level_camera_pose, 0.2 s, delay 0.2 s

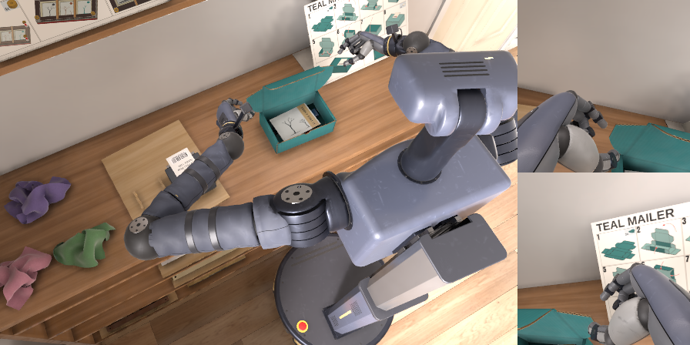R 263 960 889, -74 64 -19, -25 0 97, 21, tips 15 22 124, 15 72 125, 6 44 74, -10 40 66, -22 39 60. L -55 962 691, 52 61 59, 74 3 -67, 21, tips 15 -22 124, 15 -71 125, 6 -44 75, -10 -40 66, -22 -39 59. Base. Camera 1171, -1 90 44, 100 1 0
R566740472426564481475500597021t500500500i500500500m500500500r500500500l500500500 L486740423552561559574503433021t500500500i500500500m500500500r500500500l500500500 B500500500

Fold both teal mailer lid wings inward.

R566740472426564481475500597020m501500500l500499500 L481740434563564544557500418021
